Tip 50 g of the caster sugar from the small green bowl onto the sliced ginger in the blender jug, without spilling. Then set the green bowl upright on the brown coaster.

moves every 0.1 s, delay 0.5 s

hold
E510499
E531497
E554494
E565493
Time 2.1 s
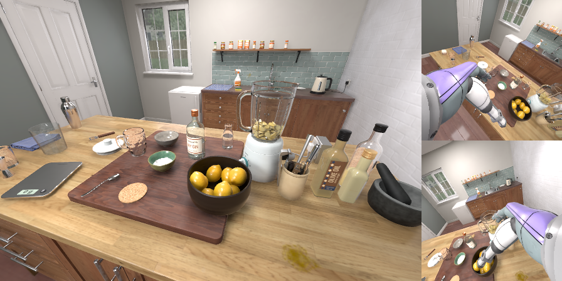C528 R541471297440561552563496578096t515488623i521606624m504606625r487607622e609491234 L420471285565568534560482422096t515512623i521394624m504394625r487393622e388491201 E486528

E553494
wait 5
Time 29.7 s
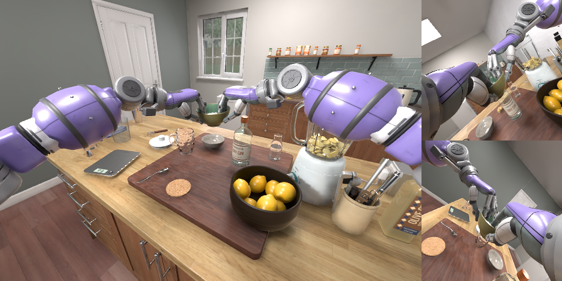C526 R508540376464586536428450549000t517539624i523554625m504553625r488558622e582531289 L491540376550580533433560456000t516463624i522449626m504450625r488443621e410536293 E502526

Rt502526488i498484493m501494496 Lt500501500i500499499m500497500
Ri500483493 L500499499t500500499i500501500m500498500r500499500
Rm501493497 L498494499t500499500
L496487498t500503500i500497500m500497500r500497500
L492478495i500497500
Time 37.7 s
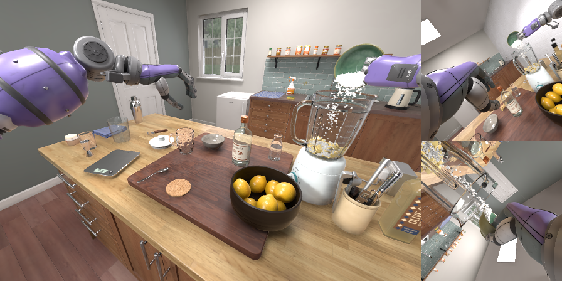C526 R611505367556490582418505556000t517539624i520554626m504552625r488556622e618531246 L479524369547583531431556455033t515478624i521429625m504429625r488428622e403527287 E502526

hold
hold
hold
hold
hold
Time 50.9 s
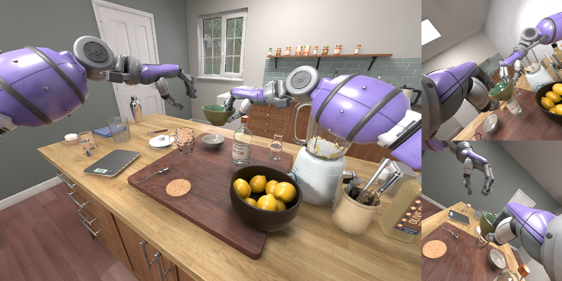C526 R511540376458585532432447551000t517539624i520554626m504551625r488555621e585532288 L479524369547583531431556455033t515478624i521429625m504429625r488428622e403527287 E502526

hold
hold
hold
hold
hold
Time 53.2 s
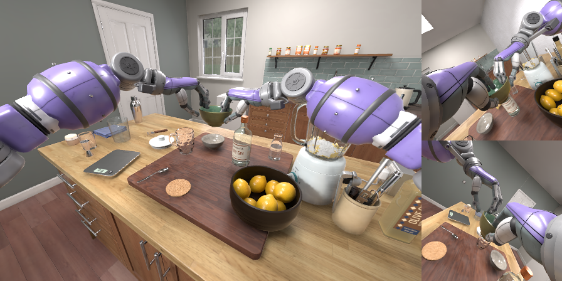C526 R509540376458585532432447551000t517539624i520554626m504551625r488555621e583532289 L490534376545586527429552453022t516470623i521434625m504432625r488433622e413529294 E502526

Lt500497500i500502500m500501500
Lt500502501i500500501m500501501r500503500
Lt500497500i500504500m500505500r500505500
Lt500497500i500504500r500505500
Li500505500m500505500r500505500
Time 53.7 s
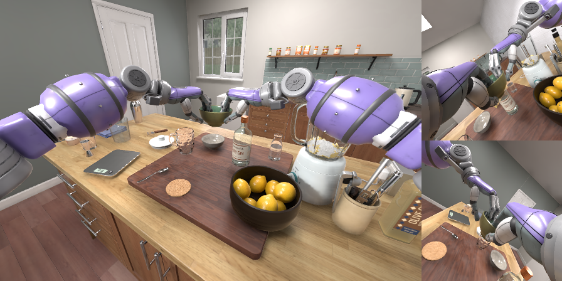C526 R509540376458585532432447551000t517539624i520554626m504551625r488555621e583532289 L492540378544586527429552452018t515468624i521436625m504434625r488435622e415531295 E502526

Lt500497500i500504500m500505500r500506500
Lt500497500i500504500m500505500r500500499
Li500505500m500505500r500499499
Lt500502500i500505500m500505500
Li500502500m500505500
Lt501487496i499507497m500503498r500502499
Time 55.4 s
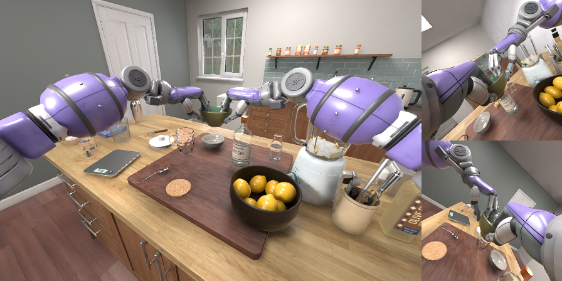C526 R509540376458585532432447551000t517539624i520554626m504552625r488555621e583532289 L492540378544586527429552453000t516461624i525447625m504447625r488440621e415531295 E502526

Rt499490499i501511499m500510499r500509500
Rt499493500i501508499m500509500r500506500
Ri501504500r500504500
Ri501499500
hold
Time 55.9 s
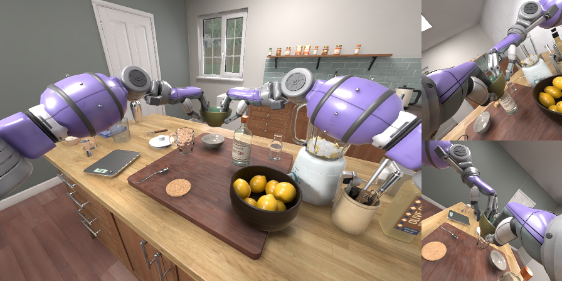C526 R509540376458585533432447551004t517537625i519557626m504554626r488558621e583533289 L492540377544586526429552453000t515460623i521446625m504447625r487441621e415531295 E502526

hold
hold
Lt502469484i498523489
hold
Lt501472486i498521490m501508496r500503499
Lt500479491i499517492m501505497r500502499
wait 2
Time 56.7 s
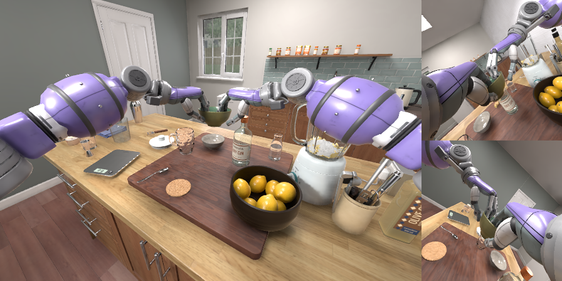C526 R509540376458585533432447551021t516528625i521565625m504565625r488565622e583533289 L492540377544586526429552452000t516460623i521445626m504448625r488443621e415531295 E502526

Lt500476490i495515493m500505498
hold
R500498499t499499500i500501500m500501500r500501500
R502493498
R504485497t500497500i500503500m500504500r500503500
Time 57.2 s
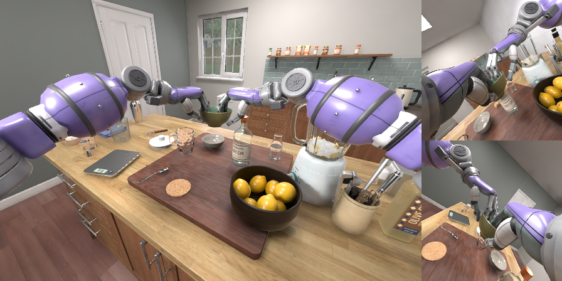C526 R509540376458585533432447551021t516528625i521565625m504565625r488565622e583533289 L492540377544586526429552452000t516461624i524446625m505448625r488442621e415531295 E502526

R508476494t500497500i500503500r500503500
R513470490500500501500t500497500i500503500m500503500r500503500 L497499499
R520472485501500502500t500497500i500503500m500503500r500503500 L491500499501500499500
R522478483501500502500t500497500i500503500m500503500r500503500 L482501500502500498500
R518485486e516494488 L470504502504498497500
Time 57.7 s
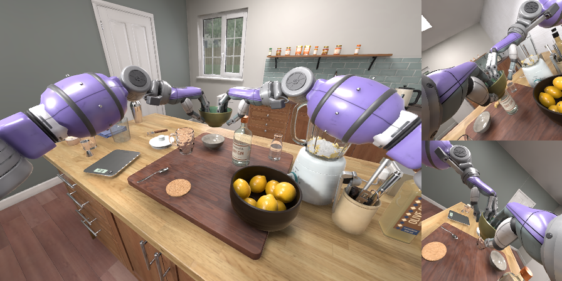C526 R509539375458585533432447551022t515528625i521565625m504565625r488566622e584532289 L492540377544586526429552452000t516462624i525447625m505448625r488442621e415531295 E502526

R512491491501500501500 L460509504504496497500
R505497496 L454516507503491497500t502474489i495513494m500507496r500503499
L454522509502486498500
R500500500 L454525512501482499500e474506481
L455525512500482500500e478501482
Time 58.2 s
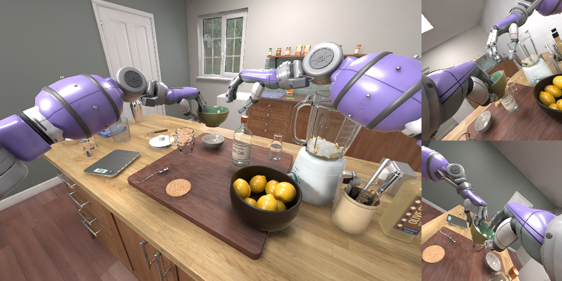C526 R516527371457584533433445550031t515524625i521570625m504570625r488570622e589528284 L489540377545585527429552453000t516462624i525447625m505448625r488442621e412533294 E502526

L455526512500481500500
L457524512501482500500
R501500500 L455527513501481500500
L456525513501482500500t502475489i499517493
L457525513500482500500
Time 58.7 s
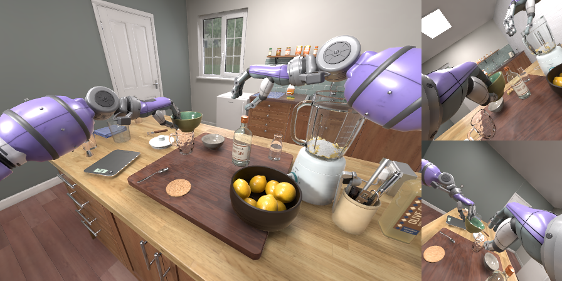C526 R520524367456583534434444550034t515522625i521571625m504571625r488572622e592527282 L466549382542582540441558443000t516460624i521445626m504448625r488443621e399539285 E502526

L456525513500481500500t502476489
L456526513500481500500t503473487i500519492r500502499
L455526514501481500500t503470485i500521491m501509496
L454526514501481500500t504467483i500523490m501510495r500503499
L455525514501481500500t503466482i497523489
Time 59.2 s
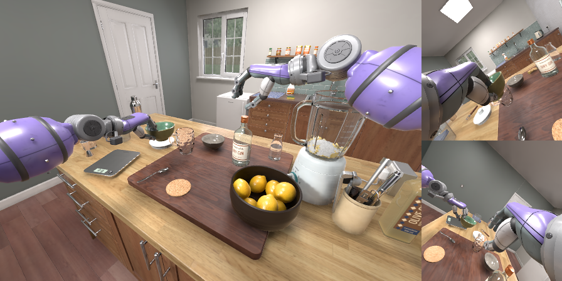C526 R520524367456583534434444550034t515522625i521571625m504571625r488572622e593527282 L442563389526581552463558427000t516460624i520445626m504448625r488443621e392540278 E502526

L456525514500481501500
L456526514500481501500
L457527515501481500500
L461530514501483500500
L471534511501488500500
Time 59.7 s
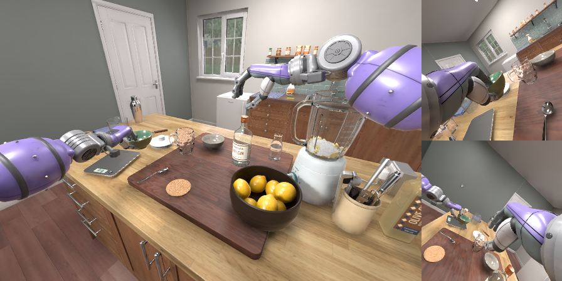C526 R520524367456583534434444550034t515522625i521571625m504571625r488572622e593527282 L418576396508581558489558419000t517460624i522446626m505448625r488443621e392548277 E502526

L483534507501492500500
L493529504500496501500
L498520502
L500512502
L500508501t503467483i497522490
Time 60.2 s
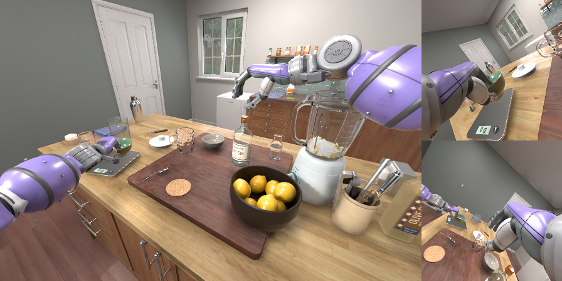C526 R520524367456583534434444550034t515522625i521571625m504571625r488572622e593527282 L395591404489581557516558420000t517460624i522446626m505448625r487444621e401559282 E502526

Lt501479490i498512494m499503497r500499500
Lt499499498i499496499m499492500r500494500
Lt498510500i500491499m499489500
Lt499513501i500489500m500488500r500493500
Lt499513502i500491500r500494501
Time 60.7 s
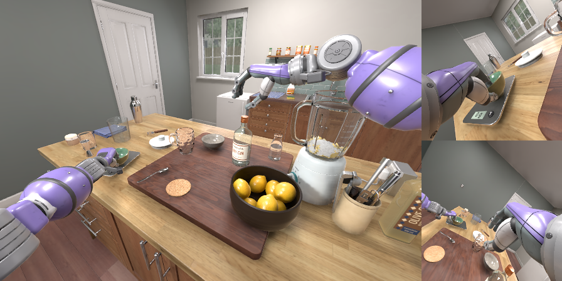C526 R520524367456583534434444550034t515522625i521571625m504571625r488572622e592527282 L390604406485581557521559422000t517460624i522446626m505448625r487444621e411564287 E502526

Lt500505501i500497500m500497500r500497501
hold
hold
hold
Lt500499499
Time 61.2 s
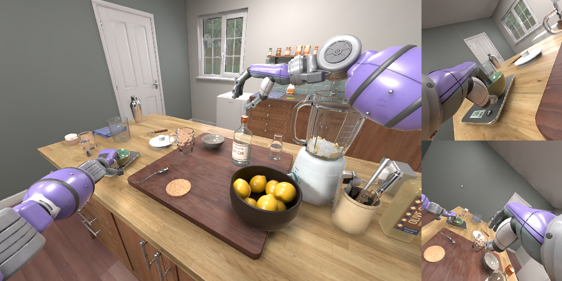C526 R520524367456583534434444550034t515522625i521571625m504571625r488572622e592527282 L390605406485581557521559422014t515467624i521438625m504438625r487437621e412564288 E502526

hold
Lt500499500
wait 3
L499500499
L498499498t500497500i500502500m500502500r500503500
Lt500495500i500504500m500504500r500506500
Lt500495500i500504500
Lt500495500i500504500m500504500r500506500
Lt500495500i500505500m500504500r500500499
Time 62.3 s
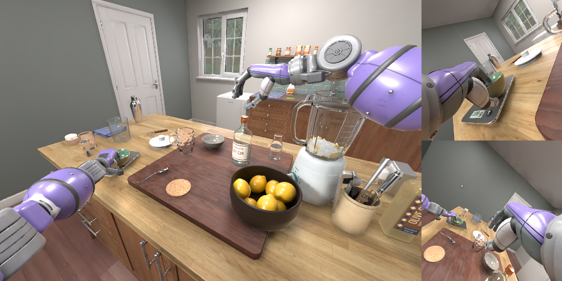C526 R520524367456583534434444550034t515522625i521571625m504571625r488572622e592527282 L390605406485581557521559422021t515471624i521435625m504435625r487434622e412564288 E502526

Lt500495500m500504500
Lt500497500i500505500m500504500
Lt500501500i500505500m500504500r500499500
Li499500500m500504501
Li500499499m500504500
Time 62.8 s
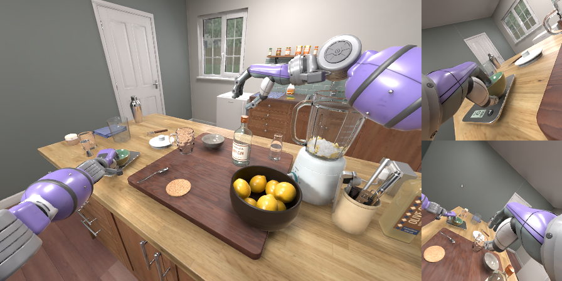C526 R520524367456583534434444550034t515522625i521571625m504571625r488572622e592527282 L389604406485581557521559422011t515466625i521439625m504439625r487440622e411565287 E502526

Lt500498499i500502499m499500500r500499500
Lt501484495i500510497m500502498r500501500
Lt503473488i499517494m500506496r500503499
Lt503474489m501507496
hold
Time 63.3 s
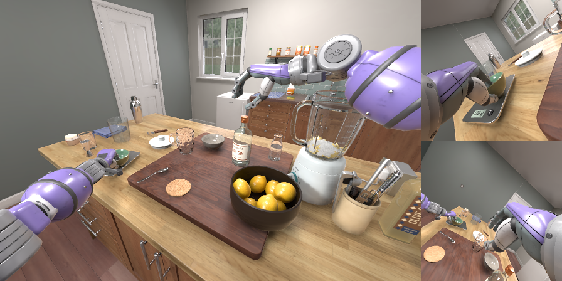C526 R520524367456583534434444550034t515522625i521571625m504571625r488572622e592527282 L389604406485581557521559422004t515464625i521444626m504445625r487439621e411565287 E502526

Lt502477490i498516493
L500498500
L500492500
L501484498
L505473495t502475488e478490489
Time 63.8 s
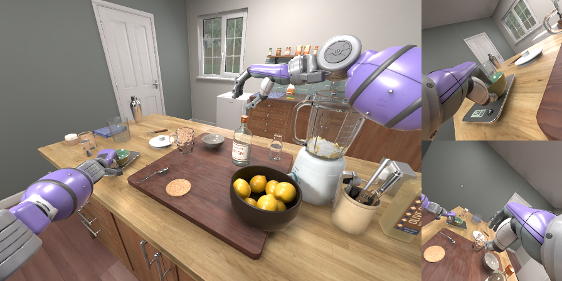C526 R520524367456583534434444550034t515522625i521571625m504571625r488572622e592527282 L389605406485581557521559422000t516460624i522445625m504446625r487440621e411565287 E502526

L512467490500502500500i497517492r501503499
L526471483500504500500t503472486i497519491m500508496
L539483476500506499500t503469484i497521490m500509495
L546489473501506500500t504468483i497522489r500503499
L547492472501507500500t505467482i500521490
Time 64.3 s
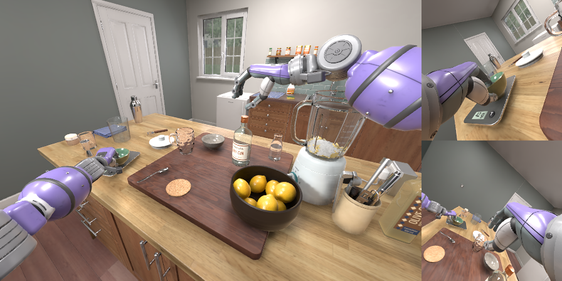C526 R520524367456583534434444550034t515522625i521571625m504571625r488572622e592527282 L389602405485581557521559422000t516461624i523446625m504447625r487440621e408564286 E502526

L548493472500507500500e488502486
L547493473500507500500e491499490
L548494473500507499500
L549497472500507499500
L547499473500507500500
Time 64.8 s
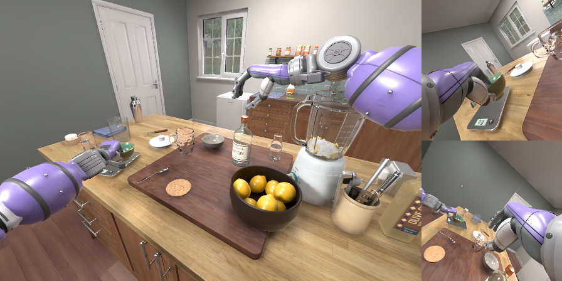C526 R520524367455583534434444550034t515522625i521571625m504571625r488572622e592527282 L404590396488581558516559421000t515460623i519445625m504447624r488441620e395563276 E502526

L548500473500507500500
L548501473500507500500e504507501
L547502473500507500500e505507502
L547503473500507500500e508509504
L545505474500507500500e510511504
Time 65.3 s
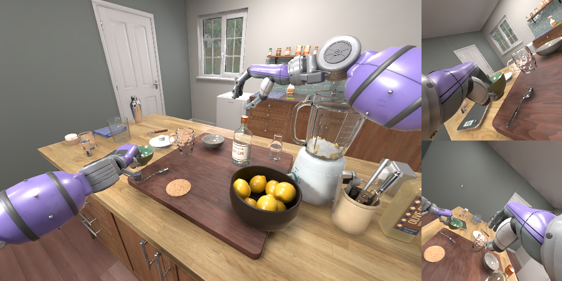C526 R520524367456583534434444550034t515522625i521571625m504571625r488572622e592527282 L429587381496581559506559419000t516460623i522445625m503447625r488441621e391564270 E502526

L539513478500506500500e511514502
L527520484500504500500e510515500
L514523491e507513497
L505520497e504510496
L500513500e502506497
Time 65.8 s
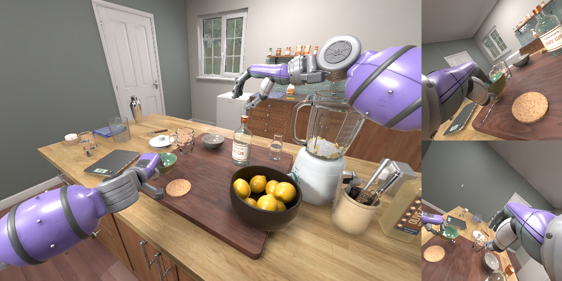C526 R520524367456583534434444550034t515522625i521571625m504571625r488572622e592527282 L454588367503581559496559419000t516460623i522445625m503447625r488441621e393569270 E502526

L500511500e501505498
L500504500e500502499
L500501500
hold
hold
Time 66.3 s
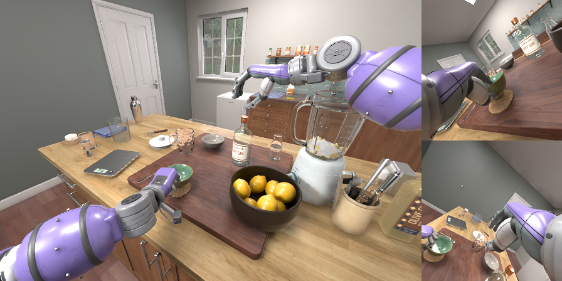C526 R520524367456583534434444550034t515522625i521571625m504571625r488572622e592527282 L467596360506581558491558419000t516460623i522445625m503447625r488441621e398575270 E502526

hold
L500499500501500500500
hold
hold
L500500500
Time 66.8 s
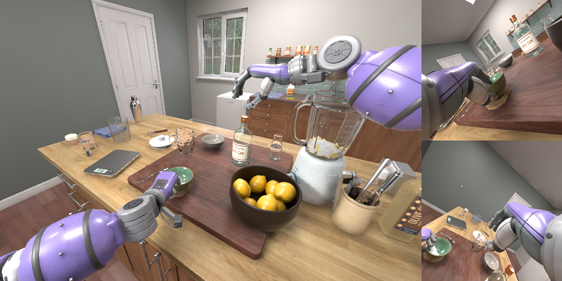C526 R520524367456583534434444550034t515522625i521571625m504571625r488572622e592527282 L467600360506581558491558419000t516460623i522445625m503447625r488441621e398576269 E502526

L500502500500500500500t503475488i498516493m501507497
Lt501491497i499506498m500502499r500501500
Lt500501500i500499500m500499500r500499500
Lt500501500i501499500m500499500r500498500
Lt500501500i501498500m500498500r500497500
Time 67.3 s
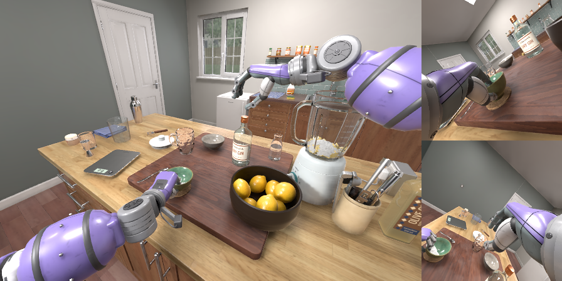C526 R520524367456583534434444550034t515522625i521571625m504571625r488572622e592527282 L467600360506581559491559420000t516460623i522445625m503447625r488441621e398577269 E502526

Lt500502500i500498500m500498500r500497500
Lt500506500i500495500m500494500r500494500
Lt500510500i500492499m500492500r500492501
Lt500508500i500494499m500493500r500494501
Lt500504500r500499501
L500499499t500502500i499498500m500497500r499500500
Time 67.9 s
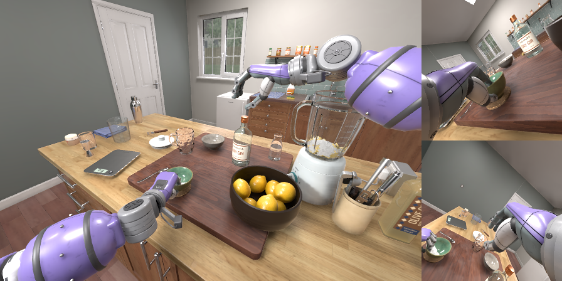C526 R520524367456583534434444550034t515522625i521571625m504571625r488572622e592527282 L467600360506581559491559420003t516462624i522443626m504445625r488439621e398577269 E502526

L500494498t500502500m500497500r500501500
L499486497t500503500i500497500m501496500r500499500
L499475493t500505500i500495500m501495500r500497500
L499467487r500498500
L498461479499500500500t500507500i500493500m500493500r500494500e488480501
